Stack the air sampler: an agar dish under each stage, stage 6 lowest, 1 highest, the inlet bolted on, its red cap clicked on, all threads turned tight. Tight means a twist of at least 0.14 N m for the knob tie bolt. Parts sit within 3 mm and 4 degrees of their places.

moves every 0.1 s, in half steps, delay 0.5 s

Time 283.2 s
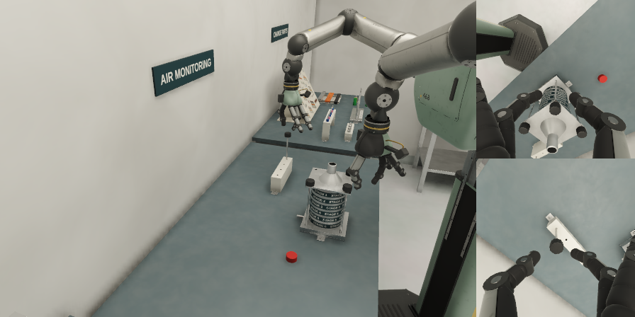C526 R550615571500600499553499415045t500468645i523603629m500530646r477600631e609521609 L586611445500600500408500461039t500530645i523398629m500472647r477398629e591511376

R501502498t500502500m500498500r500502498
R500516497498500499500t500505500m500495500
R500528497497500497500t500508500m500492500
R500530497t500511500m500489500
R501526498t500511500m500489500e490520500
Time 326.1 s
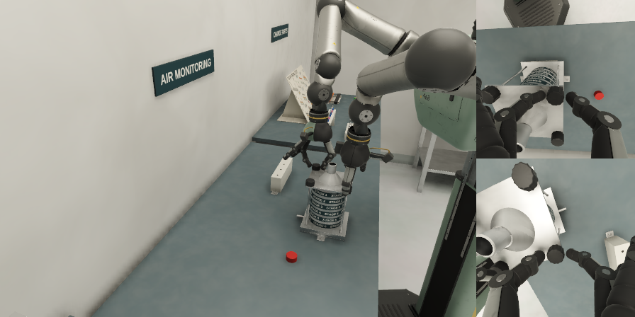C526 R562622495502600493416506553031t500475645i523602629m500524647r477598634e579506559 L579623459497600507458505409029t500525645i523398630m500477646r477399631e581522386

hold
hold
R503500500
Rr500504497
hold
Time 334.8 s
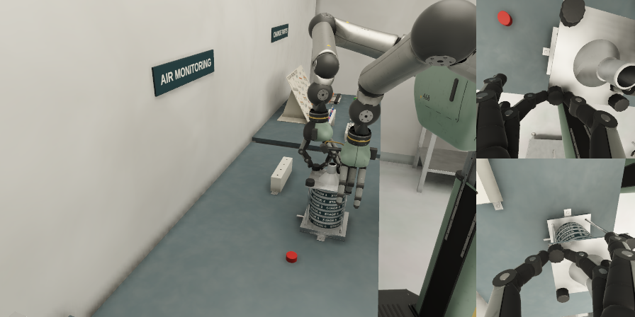C526 R562623495502600493591495459020t500481644i523578645m500519647r477578645e575523567 L580623459497600507528494596020t500520645i523422645m500482646r477422645e583512390

R503500500495388509500m500501500 L503500500502388491500m500498499
R503498503495386509500t500500499 L503498500502386491500m500499500e498512493
R502498501495386509500t500499500i500509495r500509495 L503500500502386491500t500501500i500497499r500497498
R503498500497388510500t500498501i500514492m500501500r500514492e504478485 L503498500502388491500i500487493r500488493e498512493
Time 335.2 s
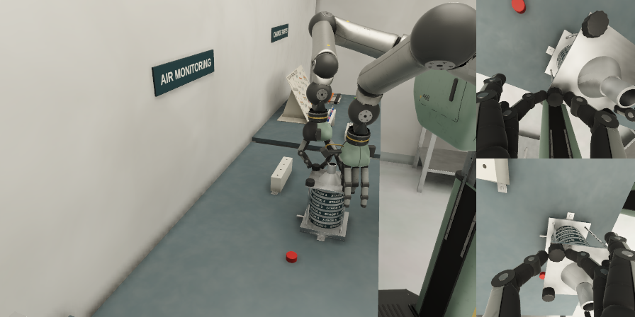C526 R562622495503600493600497495024t500480644i523578645m500521647r477579645e575521566 L579623459497600507491492599024t500521645i523421645m500479647r477420644e583514389

R503498500497388510500i500516490r500514492 L503498500505388491500i500483489r500484490
R503498500495390509500t500498501i500513491r500513491 L503498500503390493500i500485490e497514495
R503498500497392507500i500511492r500511492 L503500500502388491500i500488491r500488491
R502500501498406509500i500508494r500508493 L502500501503388490500i500492493r500492493e497512497
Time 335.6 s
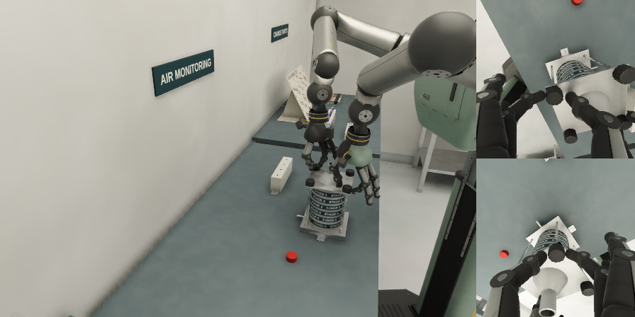C526 R562623495503600493564504577026t500478644i523578645m500522647r477579645e577516565 L579623459497600507415494553029t500524645i523421645m500477646r477420644e582517388

R502500501497426507500t500499500i500506495r500505495 L503500500503392490500i500495495r500494495
R503498500497458503500r500502498 L503498500502400491500i500497497
R503498500500484500500 L503498500501410493500r500498498
Rr500502498 L503498500501446496500e500504500
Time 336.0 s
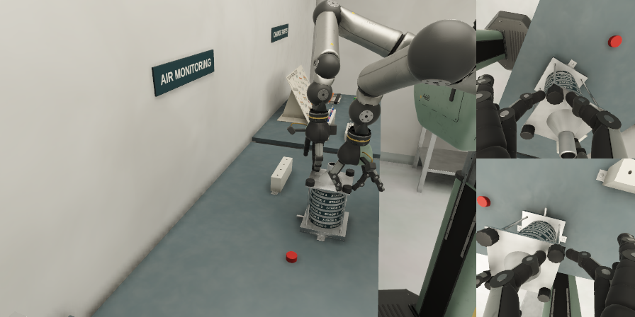C526 R562622495503600493486508599029t500476645i523595635m500523647r477595635e578511562 L579622459497600507404499472029t500524645i523405635m500477646r477405636e581520387

Rr500504496
L503498500500498500500
Rr500504496
R503498500
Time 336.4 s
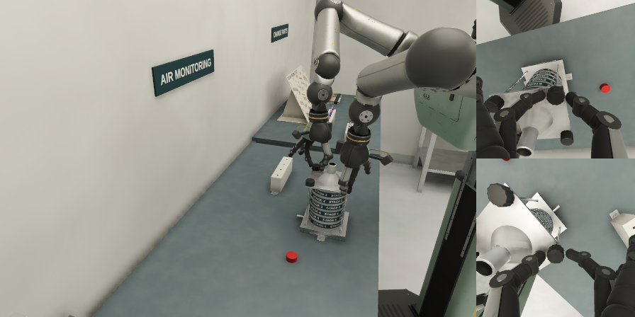C526 R562622495503600492444508582029t500476645i523602630m500523647r477599633e578509561 L579622460497600507452505413029t500524645i523398630m500477646r477398630e580523386

L502500501
Rt500503500m500497500 Lt500496500m500502501
R502498501500504500500t500504500m500495500 L502500501500502500500t500494500m500504501
R502498501500506500500 L503498500500506500500
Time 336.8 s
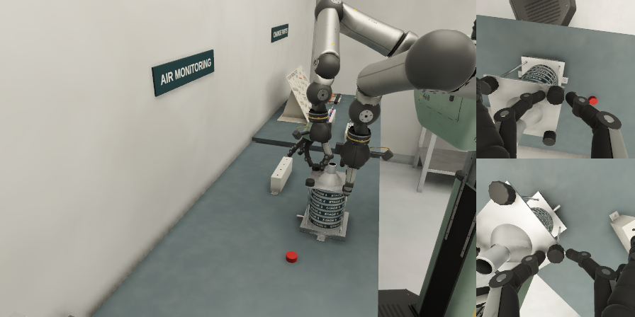C526 R562622495503600493443508582030t500475645i523602629m500523647r477598633e578509561 L579623459497600507466506406029t500524645i523398629m500477646r477398629e581523386

R503500500500508500500t500504500m500495500 L503498500499510502500t500494500m500505500
R503500500500518500500t500499500m500499500e499500494 L502498501500518503500t500500499m500506500
R503498500501532498500t500505498i500498502m500490496r500503497 L502498501500532503500t500493497i500502502m500510496r500500501
R503498500501556496500t500511496i500496504m500481492r500501500 L502498501499552504500t500487495i500504504m500519492r500503503
R503498500503586493500t500517494i500494505m500474488r500497502 L503500500498572506500t500481492i500506505m500525488r500506505
R503498500503604493500i500494505r500495504 L502498501498586509500i500506505r500506505e502488504
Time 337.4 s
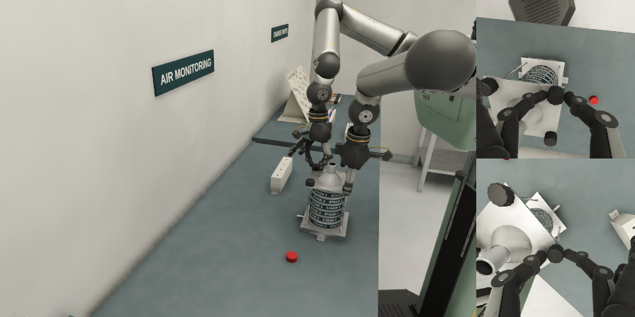C526 R562623495503600493447508584023t500478645i523602629m500519647r477598633e578509561 L579623459497600507462505408022t500520646i523398629m500480647r477398629e581523386

R501498498503612493500i500494505r500494505 L503498500498592509500t500482493i500506505r500506505
R501498498502612491500i500493505r500493505e494520511 L503496500498592509500i500506505r500506505
R500498500503610490500m500475489 L500496500497592507500i500507505r500507505
R500498500503612490500i500494504 L503498497497592507500m500525489r500507505
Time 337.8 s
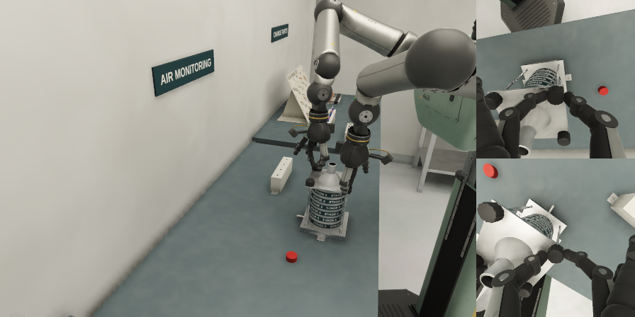C526 R562623495503600493476508597020t500480644i523600631m500518646r477598634e578510562 L579623460497600507437504423020t500520645i523399631m500482646r477399630e581522386

R503498500505612491500i500493504r500496502 L502498494497592507500r500507504e503486505
R505496494503604493500 L502498488497584507500i500504502r500507504
R506494489502586494500i500494503r500496502e497510500 L500498487498566506500t500486494i500505503r500507504
R503496487502560494500i500495503r500495503 L497500485499542504500i500505503r500507504
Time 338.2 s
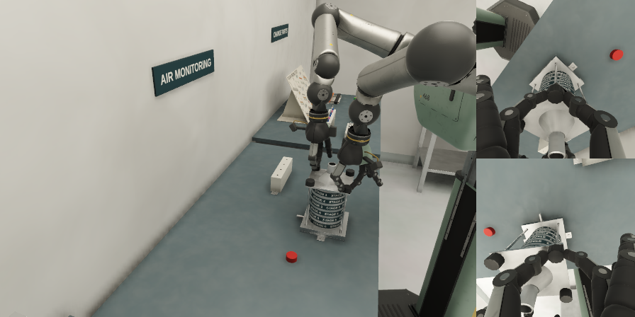C526 R562623495503600492556505583019t500481644i523593637m500518646r477591639e577515564 L579623460497600508402499479018t500519645i523406637m500482646r477406636e581520387

R501496483500530497500i500495502m500479490r500495503 L494500482499520504500t500488495i500505503r500506503
hold
R499494482 Lt500489495i500502501m500521490
Ri500497501 Lm500520491r500502501
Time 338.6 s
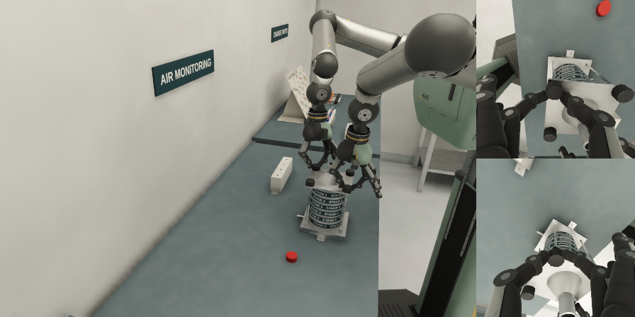C526 R562623498502600493599499512014t500482644i523585642m500515646r477586642e576520567 L580623462498600508412495546013t500515644i523413641m500484646r477415642e581517389

R499494482497496500500t500506498i500499501m500489496 Lt500495498m500510496r500501500
R499494482497492500500t500499500i500501500m500499500r500501500 Lt500499500i500499500m500501500r500499500
R499494482499480502500m500501500 L492498481499494502500t500501500m500499500
R499496482497462503500t500499500 L493500484499490502500
R501498486498436506500m500499499 L496500486500490500500t500500499m500502499
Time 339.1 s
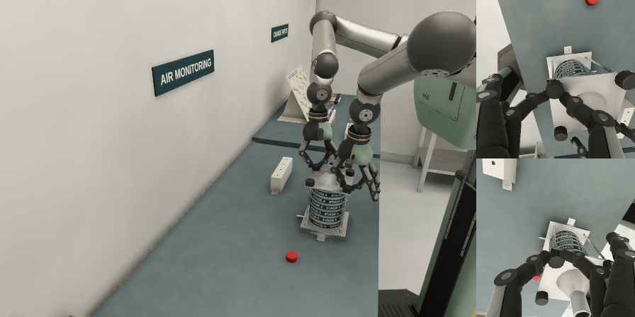C526 R562623498503600494600497499013t500483644i523580644m500514645r477581644e575521567 L581623462498600508416494554012t500514644i523418644m500485646r477421645e582517388

R502498494495410509500t500500499 Lt500499499m500503499
R503498500495402509500t500496499m500498498r500500499e505480494 L503498500t500502499i500498499m500499499r500499499
R503498503497414507500t500496500 Lt500504499i500495496m500497499r500489494
R502498501498440506500r500500499 Lt500506500i500488492m500497499r500487492
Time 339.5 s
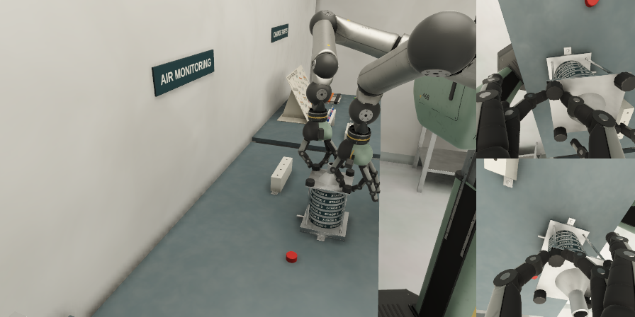C526 R562623497503600493600498509020t500481644i523580644m500519647r477582644e575520566 L580622461497600508415494552020t500518645i523417643m500480647r477420644e582517388

R501498498499472502500t500499500m500497498 Lr500487492
R501498498500492500500t500501500 Lt500503501i500490493m500499500r500493495
Rt500501500 Li500489491r500494495
Rm500497499
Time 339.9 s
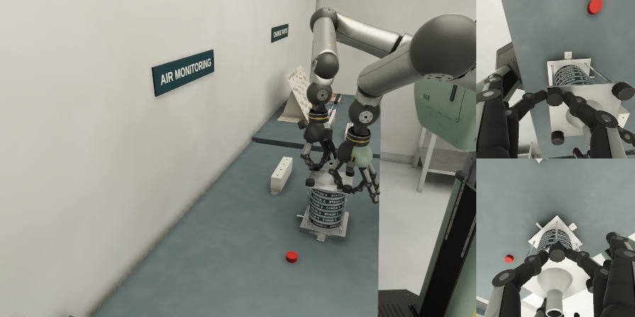C526 R562623495503600493575503566024t500479643i523580644m500521647r477581644e576516564 L579623459497600508413494550024t500520644i523416643m500479647r477419644e582517387

Rr500500501 Li500493494r500491493
Li500496496r500490491
R502496501 Li500496496
Rm500496500
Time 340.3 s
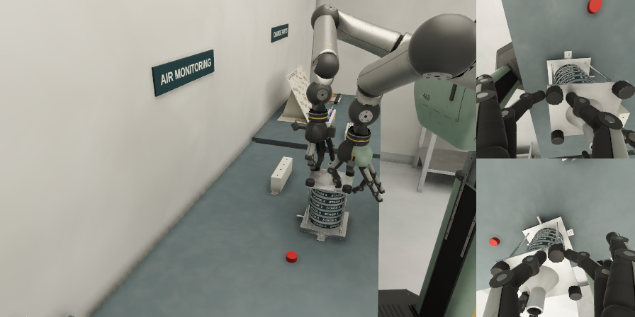C526 R562623495503600493561504579025t500478644i523580644m500521645r477581644e576516564 L579623460497600508413494550030t500525644i523406637m500477646r477408638e582517388

Rr500499500 Li500496496r500496496
Li500496496
hold
Rt500498501i500523485m500499500r500522485 Lt500498500i500496497m500501500r500496497
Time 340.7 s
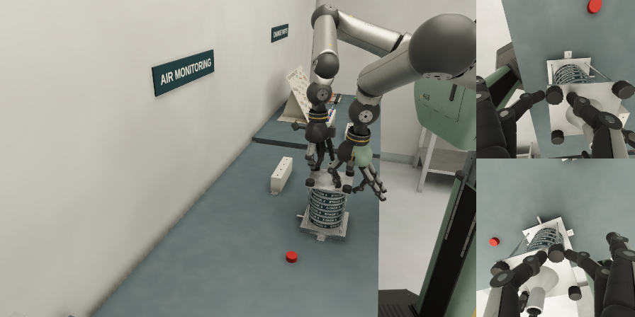C526 R562623495503600493561504579024t500478644i523580644m500520645r477582644e576516565 L579623460497600508413494550031t500525645i523400632m500477646r477401633e582517388

R501500498500502500500t500510497i500520487m500483494r500519487 Lt500495500m500504500
Rt500522491i500511493m500467483r500510493 L504498498499502502500t500495500
R503500500500502500500t500530485i500496503m500457473r500497502 L504498498499504502500t500495500m500504500
R501500498500504500500r500494505 L503498500500504500500t500495500m500504500
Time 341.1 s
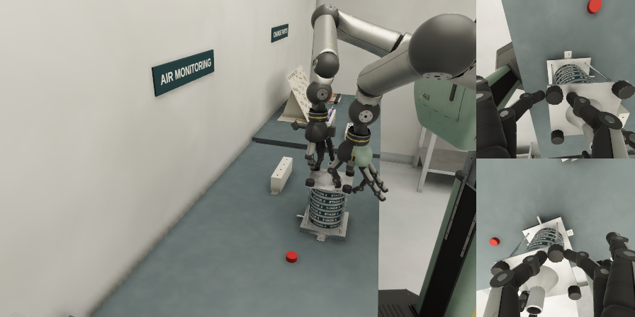C526 R562622496503600493561504579023t500478644i523580644m500519646r477581644e576516565 L579623460497600508413494550031t500525645i523401632m500477646r477401633e582517388

R501500498500506500500t500529485i500493505m500457473r500493504 L503500500500504500500t500497500m500499500
R501498498500510500500i500493504r500493504 L503500500500508500500t500488495i500502502m500518493r500502502
R503498500501526498500t500528486i500494504r500495503 L503500500499526502500t500477489i500505504m500534482r500505504
R503498500501546498500i500494503r500493504 L503498500499546504500t500469482i500506505m500545471r500506505
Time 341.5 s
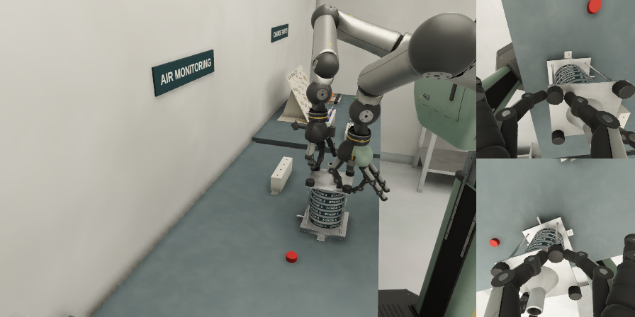C526 R562622496503600493562504578019t500480643i523596635m500517645r477595635e576516565 L579623459497600507414493551024t500521645i523398629m500479646r477398629e582517388

R503498497501572496500i500494503r500493504e497512503 L503498500499572507500t500470483i500506505m500543472r500506505e503488505
R503498497501588493500 L503498500498588509500t500470483i500506505m500544472r500506505
R503498497502582494500i500496502r500495502 L500496497498582509500i500506505r500506505
R502498494502564494500i500496502 L495496496498562506500i500507505r500507505
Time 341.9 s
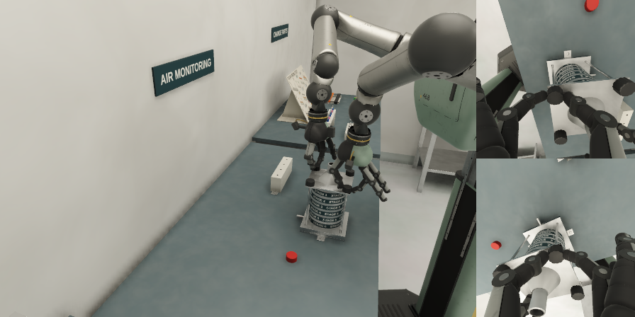C526 R562623496503600493570503571018t500481643i523587641m500517645r477587640e576517565 L579623459497600507419494559019t500519645i523399631m500481646r477399631e582517388

R503498487500538497500 L498496496500538503500
hold
Lt500471484i500503502r500503502
Ri500499500r500499501
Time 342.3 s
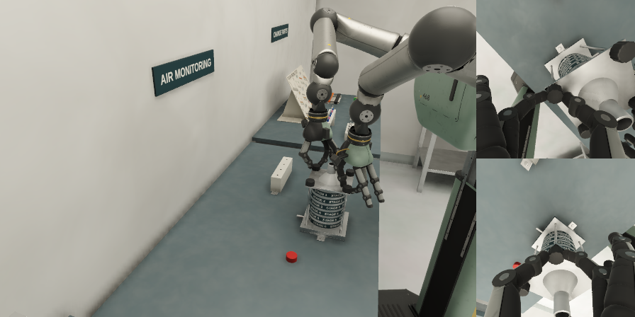C526 R562623497503600493595500530016t500482643i523582643m500516645r477581644e576519566 L580623460497600507457492590018t500518644i523405636m500482645r477405636e582515389

Rt500520491m500467482 Lt500478489m500535481
R501496486t500507498m500488496r500499500 Lt500492497i500500499m500513496r500500499
Rt500499500i500501500m500500501r500500499 L495496496t500501500i500498499m500500501r500498499
R501496486m500501500r500501499 Lm500499500
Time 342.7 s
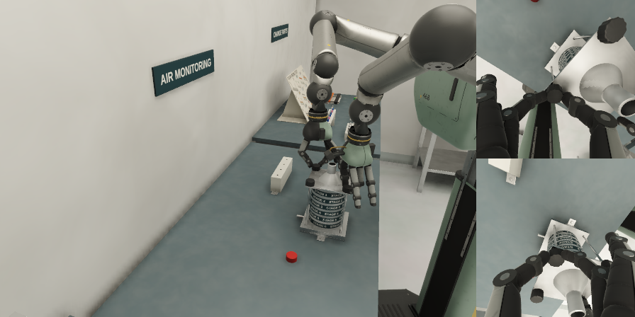C526 R562623497503600493600498508015t500483643i523578645m500515645r477578645e576521567 L580623460498600507479493597017t500517644i523412641m500482645r477412641e582514389

R502496488t500499499 L495494496
R501490493m500498499 L498490499t500500499m500500499
R503482497t500498500m500499499 L501484498t500502499m500499499
R503474500t500492501i500508496m500504499r500508496 L504476498t500507500i500496497m500494500r500496497
R502468504i500514492m500507499r500512493 L501468498t500513500i500492494m500489500
R503458513503500500500t500492501i500514492m500507500r500518489e514472509 L490466490t500514501i500493495m500487501r500489492
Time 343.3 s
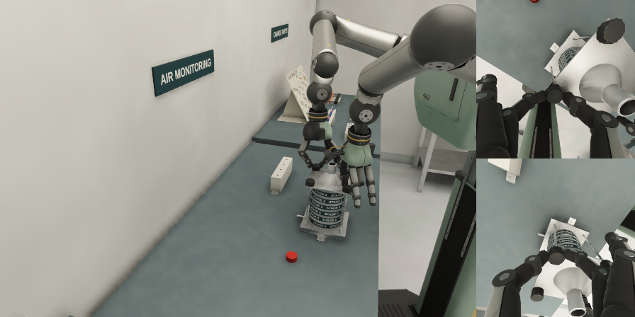C526 R562622496503600493600498508021t500481643i523579645m500520646r477578644e575520567 L580622460498600507479492597023t500520644i523410640m500479646r477410640e583514389

R501448527t500495501i500513492r500515490e522464518 L473468476t500511501i500494495
R500444554504500501500i500510492m500502501r500509494 L453478457497500500500t500507501i500496497
R497448580506500502500i500507494r500506496 L439494445i500496497r500493494e517498470
R497460596506500502500r500504497 L433524449496500499500i500495496r500496497
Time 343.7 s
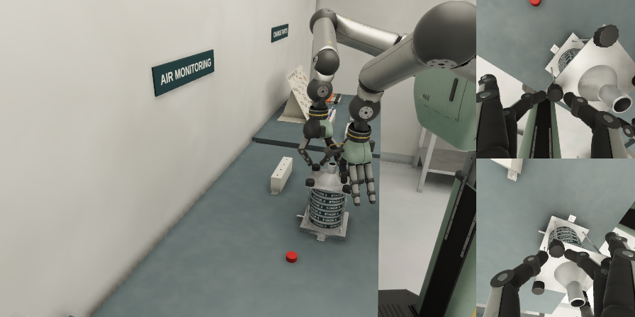C526 R561619495502600493600498508024t500479643i523580645m500521646r477580644e576519567 L579620459497600507479492597026t500522644i523410640m500478646r477411640e584512388

R499470602506500502500r500504497 L435548453r500496496
R500482595504500501500 L444568458496500499500i500496496r500497497
R500488585504500501500r500503498e545488546 L449576458i500496496
R501492562504500501500r500501499e537476525 L449578464497500500500
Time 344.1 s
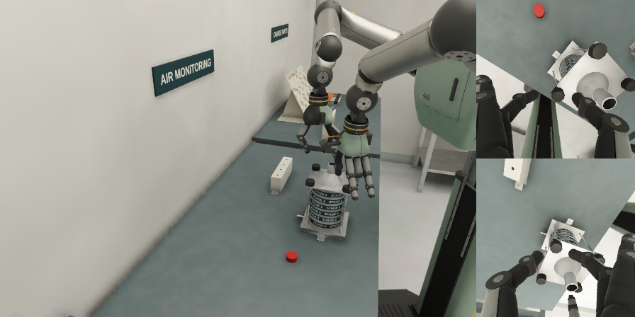C526 R561608504502600495600499508038t500471644i523596635m500528646r477598633e584511576 L572613452497600506479494597051t500535645i523405636m500466647r477403634e588509381

R503494541504500501500e524484515 L447578470496500502500i500497498r500499499
R503496518r500501499 L448580478496500502500e471560523
L452578487497500500500i500496496e471568526
L456574490497500500500e475564528
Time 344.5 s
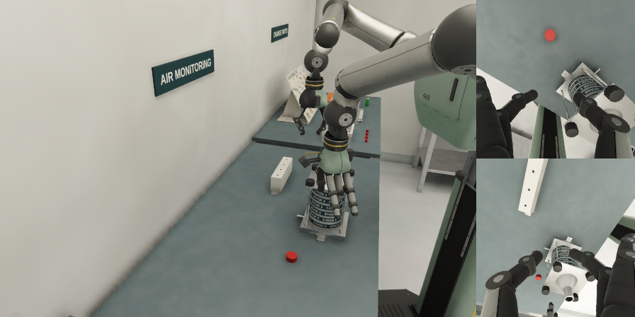C526 R561602525501600498600500508039t500471645i523597634m500528647r477602630e595509590 L558625443499600504479496598053t500536645i523401632m500465647r477399630e585518380

L464560494497500500500i500498498
L475544495
L483528496499500502500
L493512497
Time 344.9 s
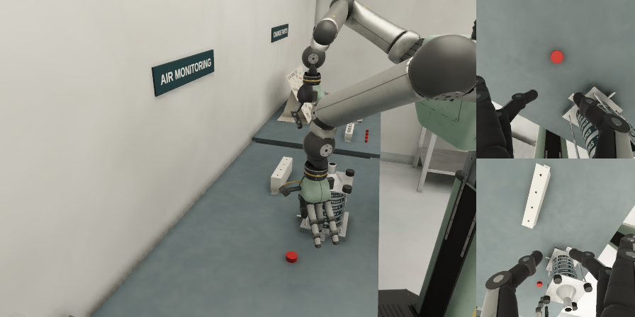C526 R561601533500600500600500508039t500471645i523597634m500528647r477601631e598507593 L546642438500600502479498598053t500536645i523400631m500465647r477398629e579530385

hold
hold
hold
L503518503499500502500t500498500m500502500e496524505
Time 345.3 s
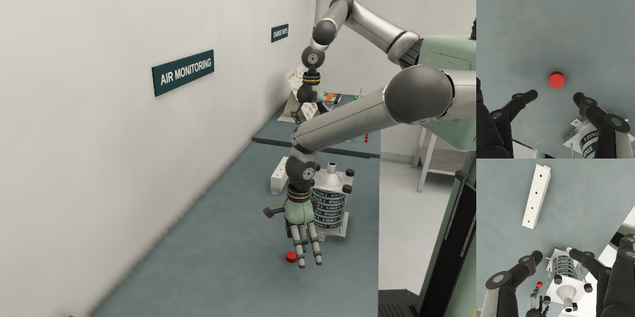C526 R560601533500600500600500508039t500471645i523597634m500528647r477601631e598507593 L539655437501600500479500598053t500536645i523397629m500465647r477398629e576538390

L505536504t500495500m500505500e496546505
L504538501t500491500m500509500e495542503
L503532500t500489500m500511500
L503524500t500488500m500512500
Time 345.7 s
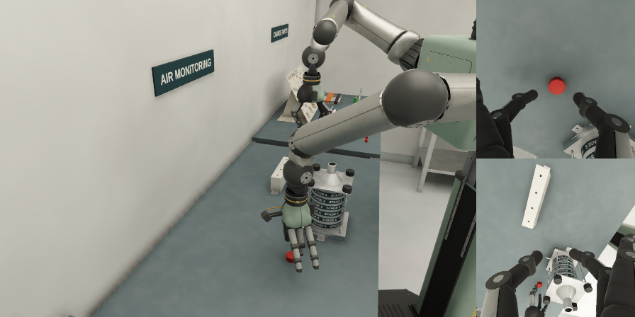C526 R561601533500600500600500508039t500471645i523597634m500528647r477601631e598507593 L538656437500600500479500598053t500536645i523397629m500465647r477398629e576539390

L503514500t500497499m500503499
L501506498t500490497i500504503m500513496r500503503
Lt500495499i500501501m500508498r500501501
Lt500487496i500504504m500519494r500505504
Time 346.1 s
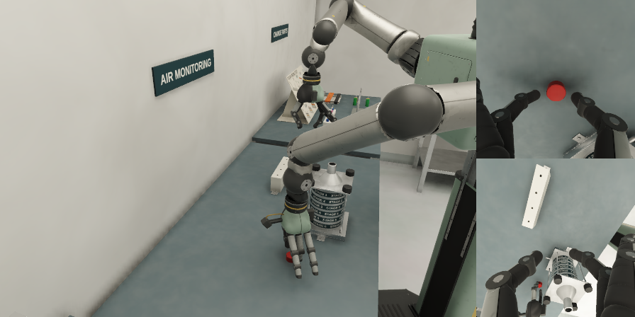C526 R560601533500600500600500508039t500471645i523597634m500528647r477601631e598507593 L538662437500600499479501598043t500531645i523397629m500471647r477397629e576545390

L503500500t500480493i500505504m500528488r500506505
Lt500479492i500506505m500530487r500506505
Lt500479492i500506505r500506505
Li500507505r500507505
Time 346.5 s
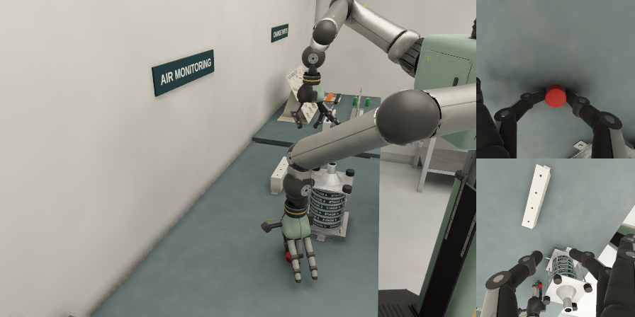C526 R561601533500600500600500508039t500471645i523597634m500528647r477601631e598507593 L538665437500600500479500598027t500524644i523399630m500479646r477398630e575548391

L503498500r500507505
L503484500i500507504r500507504
L504466501i500507504r500507504
L509446505i500507504r500506503
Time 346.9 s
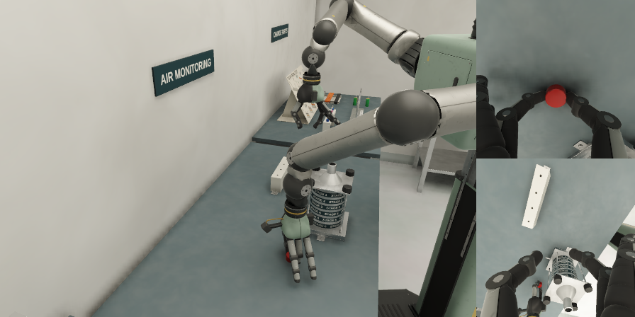C526 R561601533500600500600500508039t500471645i523597634m500528647r477601631e598507593 L538665438500600500479500598025t500523644i523404635m500480646r477405635e575548391

L514430511i500507504r500506503
L520414516i500506503r500506503
L524406522
L527404527i500503501r500504502
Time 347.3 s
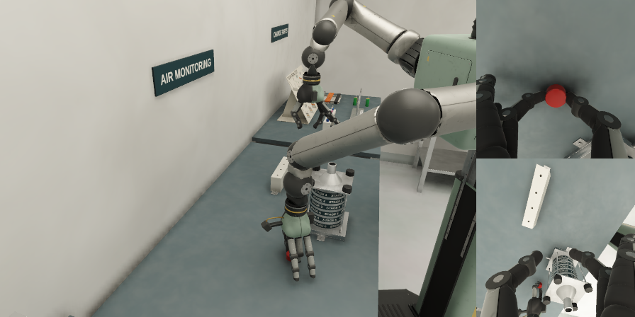C526 R560601533500600500600500508039t500471645i523597634m500528647r477601631e598507593 L538662438500600499479501598025t500523644i523412640m500480646r477413641e576546390

L530402530501500498500i500503501
L534406535e511444506
L534410538e511436519
L538412541e511440522
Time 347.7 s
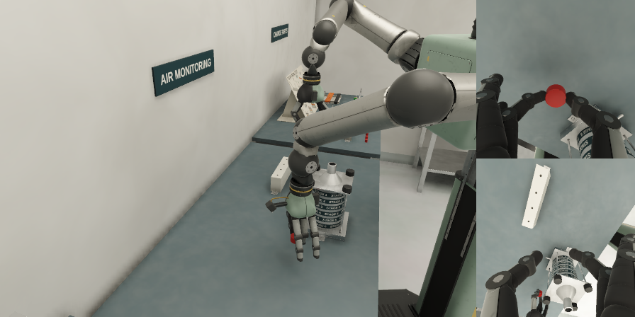C526 R561601533500600500600500508039t500471645i523597634m500528647r477601631e598507593 L542645441499600499479501598025t500523644i523419644m500480646r477420644e577535387

L543414548e510448523
L547424553e506458528
L549430560501500498500e504462534
L553446568e498470544
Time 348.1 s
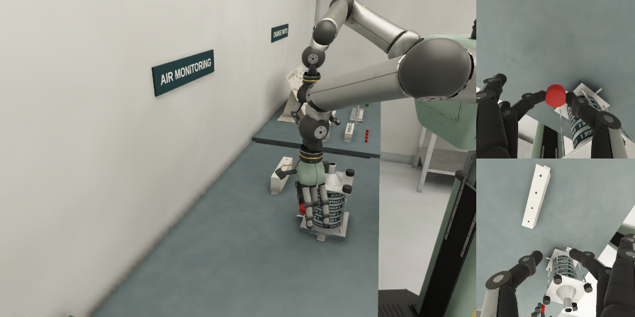C526 R561601533500600500600500508039t500471645i523597634m500528647r477601631e598507593 L548625447499600499479501598025t500523644i523422645m500480646r477422645e580522387

L552464576e492480555
L550486572e487492557
L546504561
L536510542
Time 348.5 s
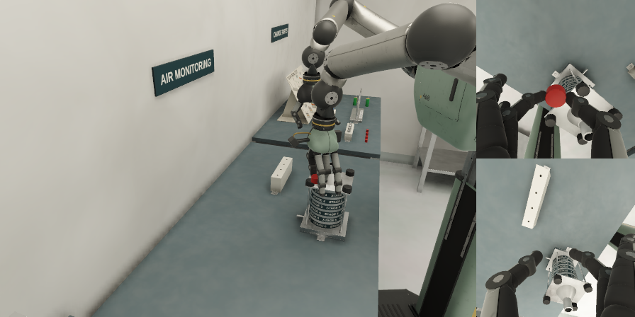C526 R561601533500600500600500508039t500471645i523597634m500528647r477601631e598507593 L558608459499600499479501598025t500523644i523422645m500480646r477422645e582512393

L527510524501500498500
R503498497 L515506510
hold
hold
